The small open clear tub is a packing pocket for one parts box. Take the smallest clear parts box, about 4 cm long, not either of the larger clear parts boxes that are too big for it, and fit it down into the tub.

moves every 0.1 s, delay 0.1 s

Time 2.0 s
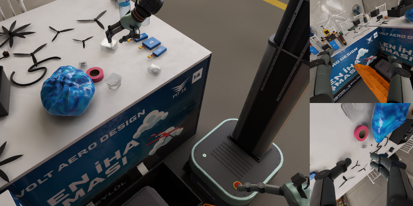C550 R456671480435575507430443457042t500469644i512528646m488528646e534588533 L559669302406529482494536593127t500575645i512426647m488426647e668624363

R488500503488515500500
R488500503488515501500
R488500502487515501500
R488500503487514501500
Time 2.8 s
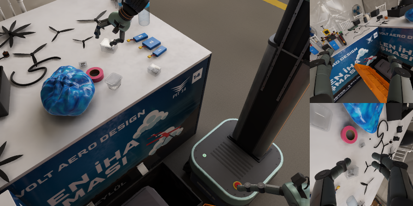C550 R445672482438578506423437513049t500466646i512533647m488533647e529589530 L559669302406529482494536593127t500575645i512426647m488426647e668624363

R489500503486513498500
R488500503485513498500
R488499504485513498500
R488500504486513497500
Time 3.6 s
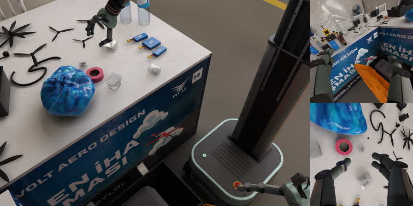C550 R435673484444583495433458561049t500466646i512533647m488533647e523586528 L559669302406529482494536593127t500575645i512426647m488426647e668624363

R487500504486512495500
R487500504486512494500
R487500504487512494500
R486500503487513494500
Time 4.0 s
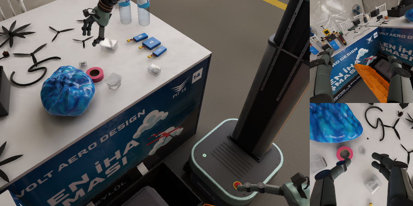C550 R428673485450586487445480581049t500466646i512533647m488533647e521587526 L559669302406529482494536593127t500575645i512426647m488426647e668624363

R485500504486513494500
R484500505486513493500
R483500505488512493500
R483500504489511494500
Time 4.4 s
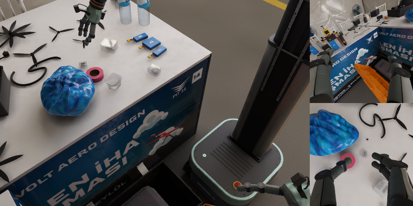C550 R421674487455587479460502592050t500466646i512533647m488533647e518591521 L559669302406529482494536593127t500575645i512426647m488426647e668624363

R484500504492509495500
R486500504495505497500
R492499502497502499500
R498499501
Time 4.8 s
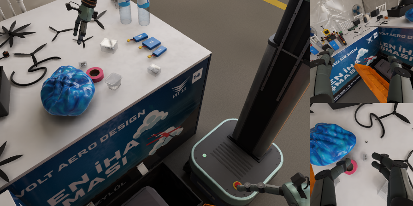C550 R415675488459587474470515594050t500466646i512533647m488533647e514595513 L559669302406529482494536593127t500575645i512426647m488426647e668624363

R501498501500501500500
hold
R501498500
hold
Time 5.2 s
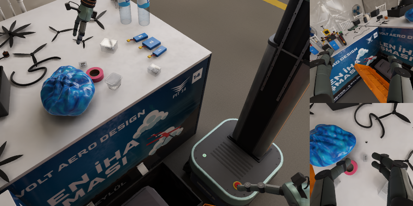C550 R414675488459587473471515595050t500466646i512533647m488533647e513596512 L559669302406529482494536593127t500575645i512426647m488426647e668624363

R501501500 L501502500
R501507500e500509499 L501508500e500508500
R501515500e500517500 L502516500e500517500
R501522500e500523499 L502522500e500522500
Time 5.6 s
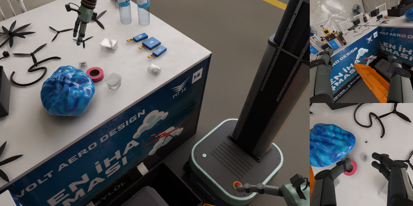C550 R414677488459587474471515595050t500466646i512533647m488533647e513597511 L559671302406529482494536593127t500575645i512426647m488426647e668625363

R501526500e499525496 L501527500e497523501
R501523500e499524497 L500524500e497522501
R501520500e500521500 L501520500e499521500
R501518500e500521500 L502519500e501521500
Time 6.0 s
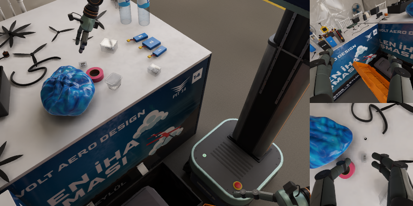C550 R414688488459587474471515595050t500466646i512533647m488533647e513607510 L559682302406529482494536593127t500575645i512426647m488426647e667634363

R502519500e500521500 L502520500e500521500
R502519500e500521500 L501520500e500521500
R501518500e500521500 L501519500e500521500
R501515500e500518503 L501516500e502520499
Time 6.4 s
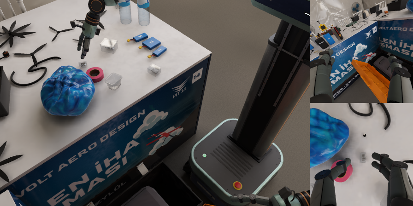C550 R414696488459587474471515595050t500466646i512533647m488533647e513616511 L559691302406529482494536593127t500575645i512426647m488426647e668643363

R501507500e500511504 L501508500e503514499
hold
hold
hold
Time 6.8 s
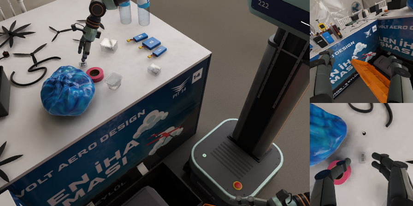C550 R414699488459587474471515595050t500466646i512533647m488533647e513621512 L559694302406529482494536593127t500575645i512426647m488426647e669649363

hold
R498502498t500502500i500498500m500498500
R496506496t500505500i500495500m500495500
R495511495t500505500
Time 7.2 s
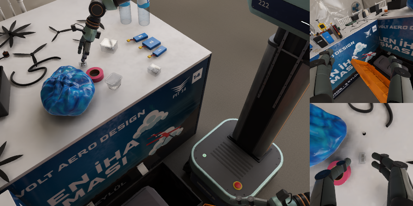C550 R414700488459587473472515595048t500467646i512532647m488532647e512621511 L559694302406529482494536593127t500575645i512426647m488426647e668649363

R497514496t500505500i500495500m500495500
R499515497t500504499
R501514499t500502500
R501511500t500504499i500497499m500497499
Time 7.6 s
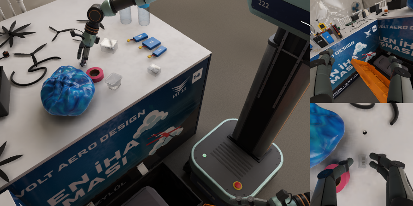C550 R412707486459587473471515595037t500472645i512527647m488527647e510625504 L559694302406529482494536593127t500575645i512426647m488426647e668649363

R501507501t500501500i500499500m500499500
R501503500t500499500
Rt500499500
R501499500
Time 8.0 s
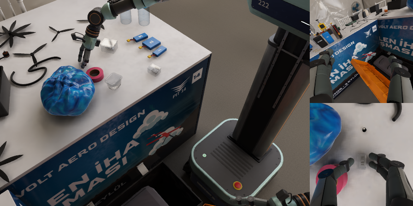C550 R412710486459587473471515595035t500473645i512526646m488526646e509626500 L559694302406529482494536593127t500575645i512426647m488426647e668649363

Rt500504500i500496500m500496500
Ri500495500m500495500
Rt500504500i500495500
Rt500504500i500495500m500495500
Rt500504500i500495500m500495500
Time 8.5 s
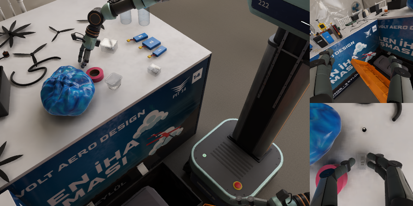C550 R412710486459587474471515595027t500477645i512521647m488521646e509626500 L559694302406529482494536593127t500575645i512426647m488426647e668649363

Rt500504500i500495500m500495500
Rt500504500i500495500m500495500
Rt500499500i500495500m500495500
Rt500502499i500498499m500499499
